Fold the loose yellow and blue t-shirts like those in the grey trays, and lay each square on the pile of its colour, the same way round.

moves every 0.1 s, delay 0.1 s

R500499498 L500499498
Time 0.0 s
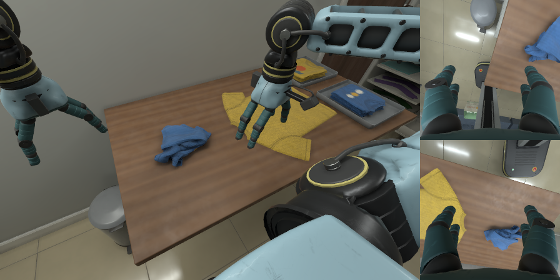C548 R534582336500600500425500434112t519434631i519566631m481566631r481434631e600525295 L426574319500600500574500567112t519566631i519434631m481434631r481566631e414531244 E458547

B500499500
B500495499
B500489499
B500484499
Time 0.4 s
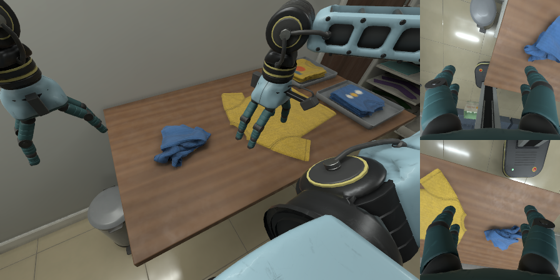C547 R535581336500600500425500434112t519434631i519566631m481566631r481434631e601525296 L426574319500600500574500567112t519566631i519434631m481434631r481566631e415531244 E458547

B500479498
B500474497
B500470496
B499465496
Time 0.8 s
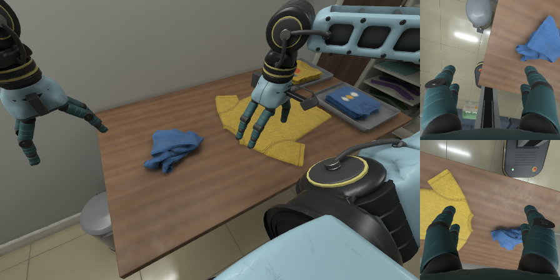C548 R535581336500600500425500434112t519434631i519566631m481566631r481434631e600525295 L426574319500600500574500567112t519566631i519434631m481434631r481566631e415531244 E458547

B499461496
B500457496
B500453495
R500500500 B499449495
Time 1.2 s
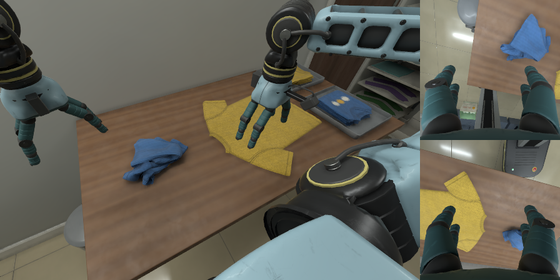C548 R535581336500600500425500434112t519434631i519566631m481566631r481434631e600525296 L426574319500600500574500567112t519566631i519434631m481434631r481566631e415531244 E458547

B499447494
B499444494
B500442494
B500439494
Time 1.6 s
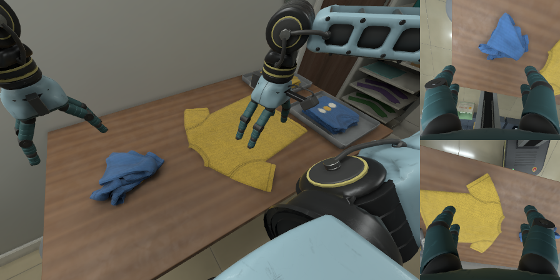C548 R535582336500600500425500434112t519434631i519566631m481566631r481434631e600525296 L426574319500600500574500567112t519566631i519434631m481434631r481566631e414531244 E458547

B499438493
L500500499 B499437493
B499436493
B499436493
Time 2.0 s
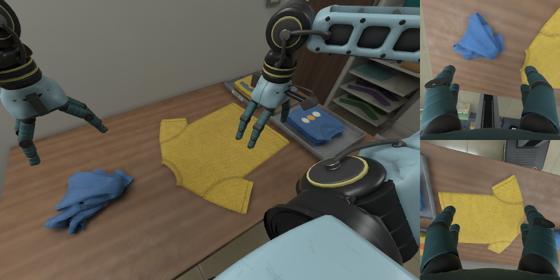C548 R535582336500600500425500434112t519434631i519566631m481566631r481434631e600525295 L426574319500600500574500567112t519566631i519434631m481434631r481566631e414531244 E458547

B499436493
B500436494
B500437494
B499439493
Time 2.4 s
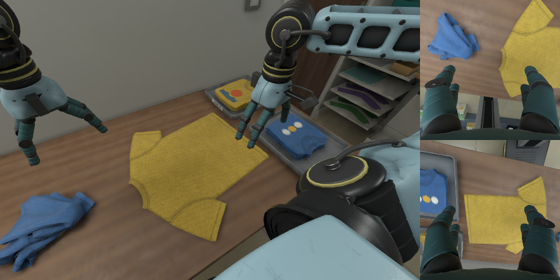C548 R534582336500600500425500434112t519434631i519566631m481566631r481434631e600525295 L426574319500600500574500567112t519566631i519434631m481434631r481566631e414531244 E458547

B499441493
B499443494
B499446495
B499449495
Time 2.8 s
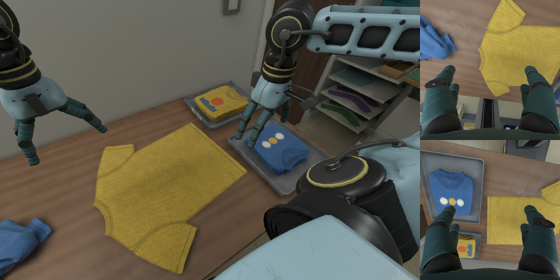C548 R534582335500600500425500434112t519434631i519566631m481566631r481434631e599525295 L426574318500600500574500567112t519566631i519434631m481434631r481566631e414531243 E458547

B500452495
B500455495
B500459496
B500463496
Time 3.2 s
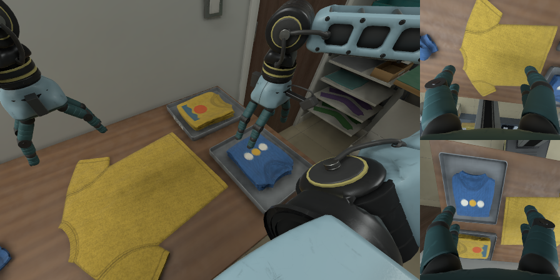C548 R534582335500600500425500434112t519434631i519566631m481566631r481434631e599525295 L426574318500600500574500567112t519566631i519434631m481434631r481566631e414531243 E458547

B500468496
B499473497
B499478498
B500482498
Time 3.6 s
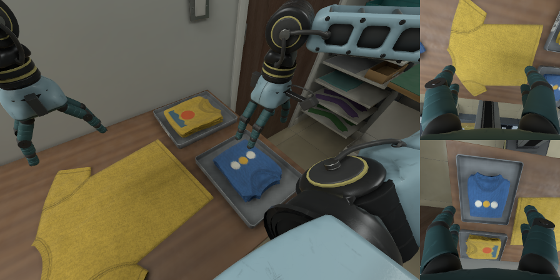C548 R534582335500600500425500434112t519434631i519566631m481566631r481434631e599525295 L426574318500600500574500567112t519566631i519434631m481434631r481566631e414531243 E458547

B500487499
B500493499
hold
hold
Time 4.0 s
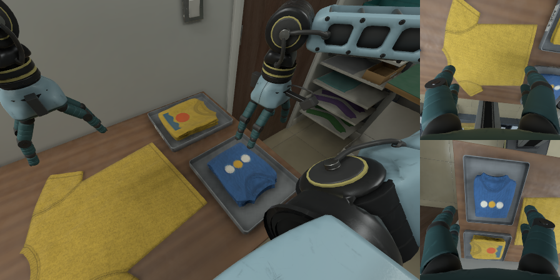C548 R534582335500600500425500434112t519434631i519566631m481566631r481434631e599525295 L426574318500600500574500567112t519566631i519434631m481434631r481566631e413531243 E458547

hold
hold
hold
E504502
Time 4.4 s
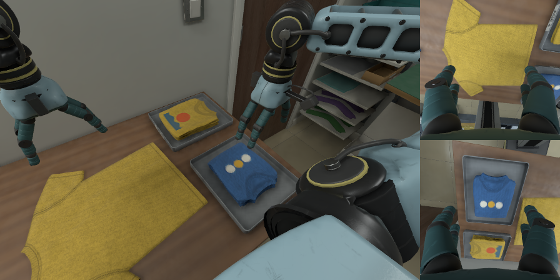C548 R535582336500600500425500434112t519434631i519566631m481566631r481434631e600525295 L426574319500600500574500567112t519566631i519434631m481434631r481566631e414531244 E458547

E524511
E554526
E582539
E594545
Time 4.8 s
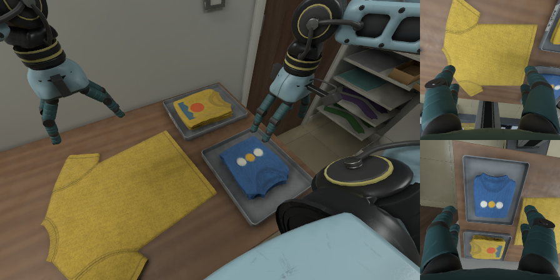C553 R553580329500600500415500448112t519434631i519566631m481566631r481434631e610523278 L443573332500600500585500552112t519566631i519434631m481434631r481566631e418530260 E468552

E584540
E555526
hold
hold
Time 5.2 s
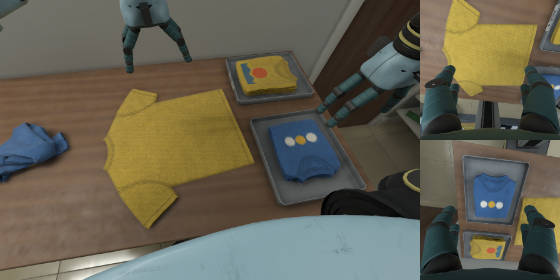C560 R579577312500600500403500475112t519434631i519566631m481566631r481434631e619520247 L475570346500600500597500526112t519566631i519434631m481434631r481566631e430527285 E485560

hold
hold
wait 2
R497499498500499500500t500501500i500499500m500499500r500501500 L498499497500498500500t500499501i500502501m500502501r500498501
R496499498500497500500 L497499496500497500500t500499500i500501500m500501500r500499500
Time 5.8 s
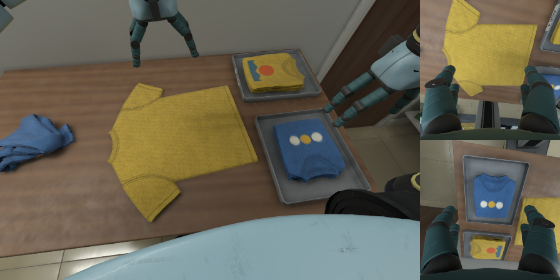C561 R580577311500600500403500475112t519434631i519566631m481566631r481434631e619520246 L476570346500600500597500525112t519566631i519434631m481434631r481566631e431527285 E486560

R493499498500496500500t500505502i500492503m500492503r500508503 L496500495500495500500t500495502i500508503m500508503r500492503
R492500498500494500500t500503500i500497500m500497500r500503500 L496500494500493500500t500497500i500502500m500502500r500497500
R490500498500493500500t500508502i500488503m500488503r500512503 L496500492500491500500t500491503i500514504m500514504r500486504
R489500498500492500500t500502499i500499499m500499499r500501499 L495500490500489500500t500499499i500501499m500501499r500499499
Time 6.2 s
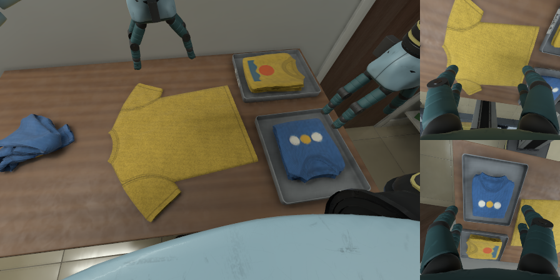C561 R577577311500600500405500469104t519439632i519560633m481560633r481440633e620521247 L475570345500600500595500533105t519561633i519440633m481440633r481560633e428527285 E486560

R487500497500490500500t500504501i500493501m500493501r500507501 L494501488500487500500t500497500i500506501m500506501r500494501
R485501497500489500500t500513502i500480502m500480502r500520502 L494501487500486500500t500489502i500518502m500518502r500482502
R483501497501487500500t500500499i500501500m500501500r500499500 L493502486500484500500t500499499i500499498m500499498r500501498
R482502498501486500500t500508500i500489501m500489501r500511501 L493503484500482500500t500499500i500502500m500502500r500498500
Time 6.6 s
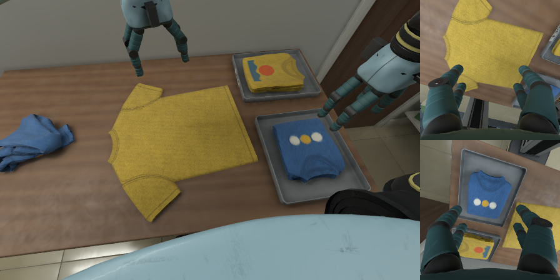C561 R573578311500600500410500457083t519448634i519547635m481547635r481453635e621523251 L473571341500600500588500548085t519553634i519452635m481452635r481548635e423526283 E486560

R482502497500486500500t500496497i500507496m500507496r500493496 L493504482500481500500t500490500i500514500m500514500r500486500
R482503497500485500500t500502500i500498499m500498499r500502499 L493505481500481500500t500500498i500497497m500497497r500503497
R481503498500485501500t500513500i500482499m500482499r500518499 L493506480500481500500t500501498i500495497m500495497r500505497
R481504498500485501500t500503499i500501498m500501498r500499498 L493506480500481500500t500502498i500494497m500494497r500506497
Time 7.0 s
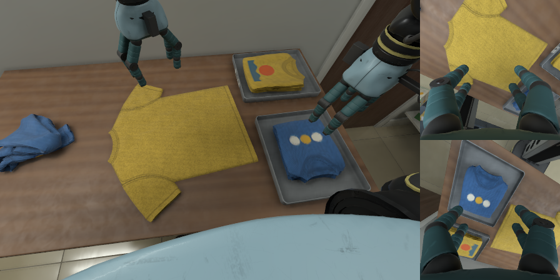C561 R566579310500600500419500442080t519450632i519546633m481546633r481454633e622526257 L471572335500600500574500567086t519553632i519451633m481451633r481549633e417525281 E486560

R482505498500485500500t500500499i500503498m500503498r500497498 L494507480499480500500t500498499
R482506498500485500500t500504499i500496498m500496498r500504498 L494508479499480500500t500496500i500506500m500506500r500494500
R483506498500485500500t500514499i500480498m500480498r500520498 L494509479500480499500t500485501i500523500m500523500r500477500
R483507498500485501500t500503500i500496500m500496500r500504500e499516522 L494509478500481499500t500495500i500504500m500504500r500496500
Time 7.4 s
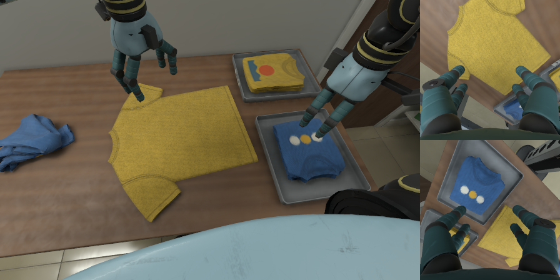C561 R560581310500600500431500428065t519458631i519539632m481539632r481461632e622532266 L469575328500600500556500583076t519548632i519455632m481455632r481545632e411525277 E486560

R483507498500485501500t500498500i500504500m500504500r500496500e497508519 L495510477500481500500t500497499i500501499m500501499r500500499
R483508498500485500500t500498500i500507500m500507500r500493500e495497516 L495510477499481500500t500496499i500505499m500505499r500496499
R483508498500485500500 L495511476499481500500t500498499i500500499m500500499r500500499
R483509498501485500500t500504499i500497499m500497499r500503499 L496512477499481500500t500496500i500502500m500502500r500497500
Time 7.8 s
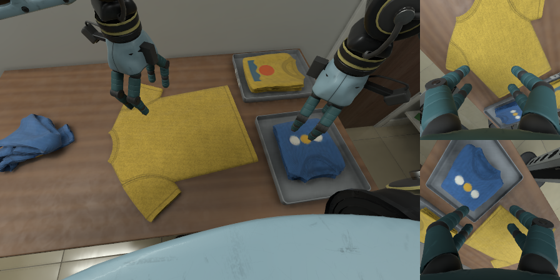C561 R555584310500600500445500416066t519459631i519541632m481541632r481459632e621532272 L467579321500600500536500593063t519541631i519461631m481461631r481539631e406524274 E486560

R483509498501485500500i500494499m500494499r500506499 L496513476500481500500
R483510499500485501500t500511499i500482498m500482498r500518498 L496514476500480500500t500496500i500503500m500503500r500497500e489497490
R484510499500485501500t500503500i500496500m500496500r500504500 L496514475500480500500t500493500i500512499m500512499r500488499
R485511499500485501500t500513499i500484498m500484498r500516498 L496515475499480500500t500495500i500504500m500504500r500496500
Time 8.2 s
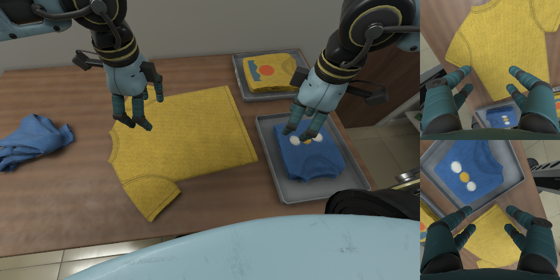C561 R549587310500600500461500408047t519466630i519530630m481530630r481470630e617524275 L466584313500600501512499599057t519537631i519463631m481463631r481536631e402524271 E486560

R485511499500485500500t500501501i500503501m500503501r500497501 L497516475499481500500t500494499i500507499m500507499r500492499
R485512499500485500500t500503501i500500501m500500501r500500501 L497516475500481500500t500486497i500518496m500518496r500482496
R485512500500485501500 L497517474500481500500t500496500i500507500m500507500r500494500
R485513500501485501500t500501500i500499500m500499500r500501500 L497517474500481499500t500490499i500517497m500517497r500484497
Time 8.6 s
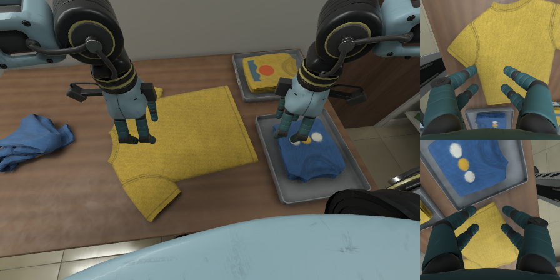C561 R544592310501600500479500402043t519470631i519529631m481529631r481471631e612518280 L465590304500600501489499599032t519526629i519477629m481477629r481523629e399524268 E486560

R485514500501485501500t500507499i500489498m500489498r500511498 L497518474499481499500t500503502i500494502m500494502r500506502
R486514499501485500500t500505500i500495500m500495500r500505500 L497518474499480500500t500502501i500496501m500496501r500503501
R486515499500485500500t500502500i500497500m500497500r500503500 L498520473499480500500t500502501i500493502m500493502r500507502
R486517500500486500500t500510497i500486496m500486496r500514496 L498521473500481500500r500503501
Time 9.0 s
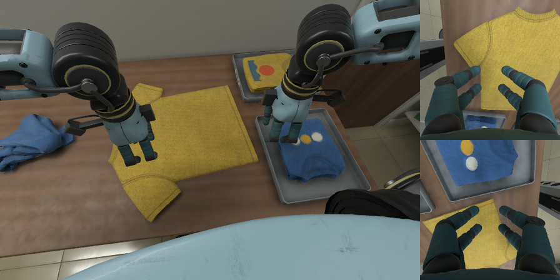C561 R539597310501600500497500400033t519475631i519523631m481523631r481477631e606515285 L465596296500600500466500594036t519527631i519475631m481475631r481525631e396525265 E486560

R487522500500487501500t500501500i500501500m500501500r500499500 L499525473500481500500
R488528500500489501500 L499530473500482500500e498504500
R489533500500490501500i500507502m500507502r500493502 L499535473500483500500
R490537500500491500500 L500537474500484500500
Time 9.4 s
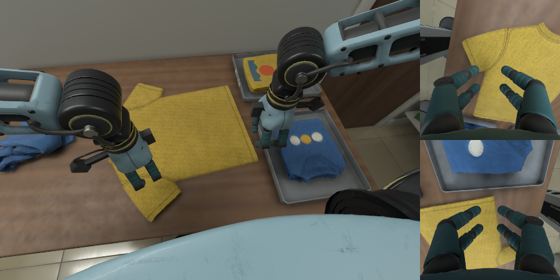C561 R535606311500600500512500401030t519476631i519523631m481523631r481477631e599514293 L464606287500600500446499584036t519526631i519474631m481474631r481526631e395526265 E486560

R491537500501492500500 L500537476500486500500
R492536500501493500500e480511525 L501535478499488500500
R493531500501494501500e487517521 L501531480500490499500
R495527500500496501500e493521518 L501526483500491500500
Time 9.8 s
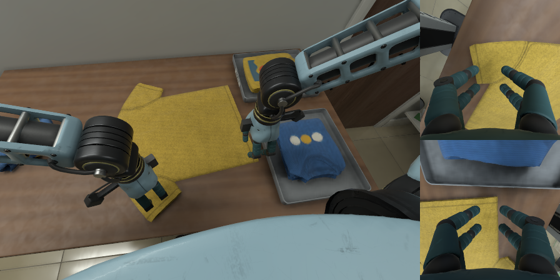C561 R532619311501600500521500402032t519476631i519524631m481524631r481476631e592517301 L465619279500600500433500575036t519526631i519474631m481474631r481526631e397531269 E486560

R496521500500497501500e494519514 L501520486500493500500
R497516499500497500500 L501515490500494500500
R498509499501498500500 L500509493
hold
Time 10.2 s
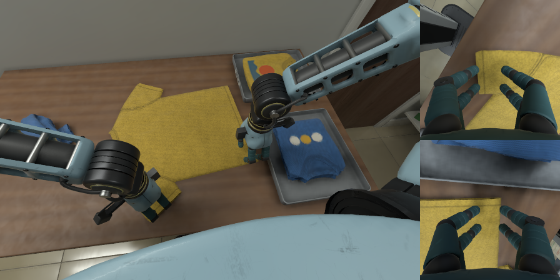C561 R530626311500600500524500403032t519476631i519524631m481524631r481476631e589522305 L465625275500600500428500569036t519526631i519474631m481474631r481526631e398534271 E486560

hold
hold
hold
hold
hold
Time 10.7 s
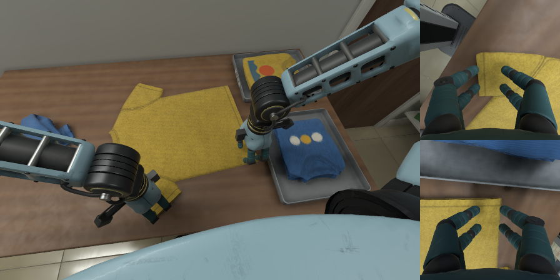C561 R530626311500600500524500403032t519476631i519524631m481524631r481476631e589522306 L465626275500600500428500569036t519526631i519474631m481474631r481526631e398535271 E486560

hold
R500499499
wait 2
R500505500 L501505500
R500510501 L501511500
R500514502 L501515500
R501514503 L501514500
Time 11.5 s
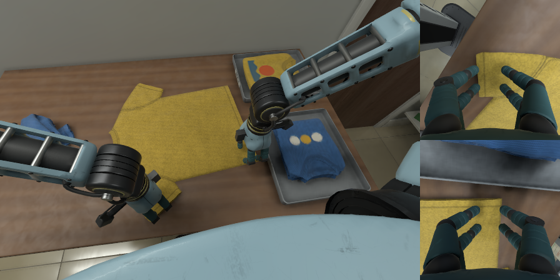C561 R530628311500600500525500403032t519476631i519524631m481524631r481476631e588524307 L465628275500600500428500569036t519526631i519474631m481474631r481526631e398537272 E486560

L500510499
R500504500
hold
hold
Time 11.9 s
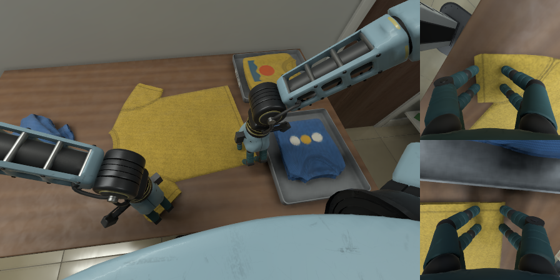C561 R531631312500600500524500403032t519476631i519524631m481524631r481476631e587525308 L465631275500600500428500569036t519526631i519474631m481474631r481526631e399538273 E486560

hold
R500500499
R500501499 L500501499
R500502499 L500502499
R500503499 L500503499
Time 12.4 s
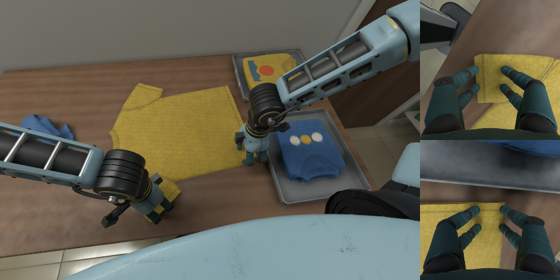C561 R530631312500600500524500403032t519476631i519524631m481524631r481476631e587525308 L465632275500600500428500569036t519526631i519474631m481474631r481526631e399539273 E486560

hold
R500502499 L500502499
R500502499 L500502499
R500503499
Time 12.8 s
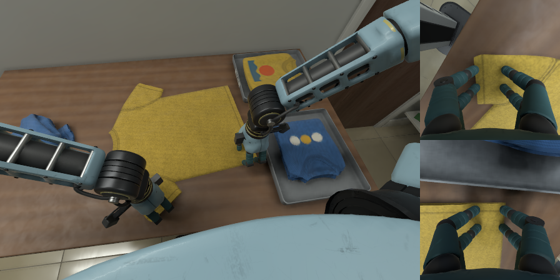C561 R530632312500600500525500403032t519476631i519524631m481524631r481476631e587525309 L465632275500600500428500569036t519526631i519474631m481474631r481526631e399539273 E486560

L500501499
R500503499
R500502499 L500501499
L500502499
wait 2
Ri500499500m500499500r500501500 Li500501500m500501500r500499500
R500502500t500507498i500489497m500489497r500511497 L499501500t500492498i500513496m500513496r500486496
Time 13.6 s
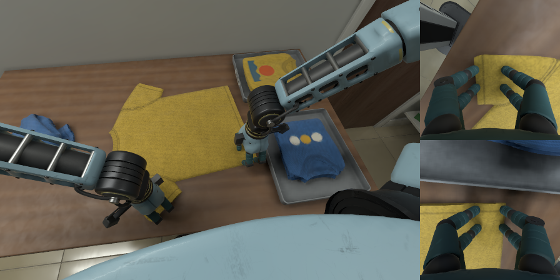C561 R530633312500600501525501403032t519476631i519524631m481524631r481476631e586526309 L465633276500600500428500569036t519526631i519474631m481474631r481526631e399539274 E486560

R500502501t500514495i500478492m500478492r500522492 L499502501t500483494i500526490m500526490r500473490
R500501501t500523490i500466483m500466483r500533483 L498502501t500474490i500538481m500538481r500462481
R500501501t500524489i500466480m500466480r500534480 L498500501t500476490i500533481m500533481r500467481
R499500500t500516493i500478487m500476486r500524486 L498500500t500485495i500519490m500523488r500477488
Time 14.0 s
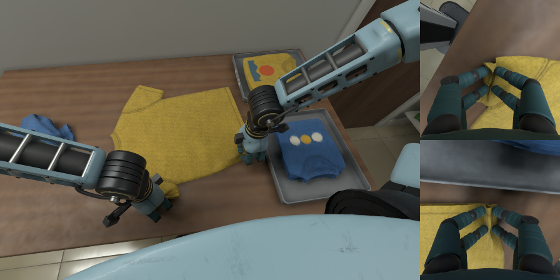C561 R530633313500600500524500403001t519489626i519506625m481508626r481492626e586526309 L465633276500600500428500569000t519511626i519495624m481492625r481508625e399539273 E486560

R499501501t500515494i500479488m500477487r500523487 L498501501t500488496i500517493m500519491r500480491
R499501501m500476487r500524487 L498502501i500517492r500481491
R499502502t500517492i500476485m500473484r500526484 L498503501t500486494i500519490m500522488r500478488
R499503502t500519491i500473483m500471482r500529482 L498503501m500522488
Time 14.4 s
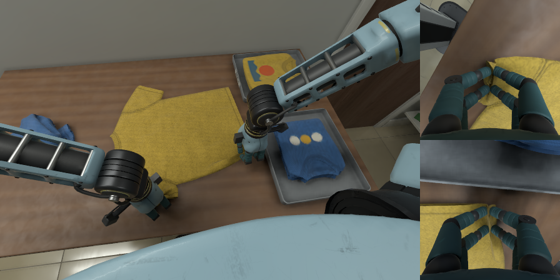C561 R530633313500600500524500403001t519490627i519506626m481509627r481492627e586526309 L464633276500600500428500569000t519511628i519495626m481492627r481508627e398540273 E486560

R499502502t500519490i500473482m500470480r500529480 L498502502t500483492i500522487m500526485r500475485
R499502502t500519490i500472481 L497502502t500480490i500526483m500529481r500472481
R499502503r500530480 L497502502t500480489i500527482m500530480r500471480
R499502503 L497502502t500479489r500470480
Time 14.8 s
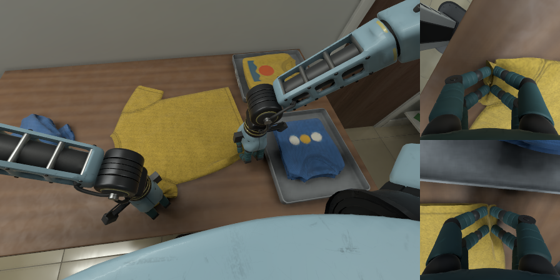C561 R530633314500600500525500403000t519490627i519507627m481509628r481492627e585526310 L463633277500600500428500569000t519510628i519495626m481492627r481508628e398540273 E486560

L497502502i500527481r500470479
Rm500469479
R500502501 Li500528481m500531479
R500501501
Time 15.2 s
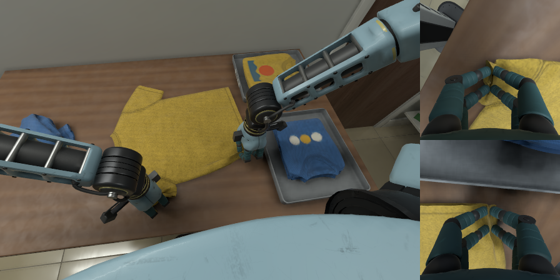C561 R530633315500600500525500403000t519490627i519507627m481509628r481492628e585526310 L463633278500600500428500569000t519510628i519495626m481492627r481507628e397539273 E486560

hold
Lt500479488
R500502500
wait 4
L499501500
R500501500499500500500 L499498501500501500500
R500499501 L499494502500502500500
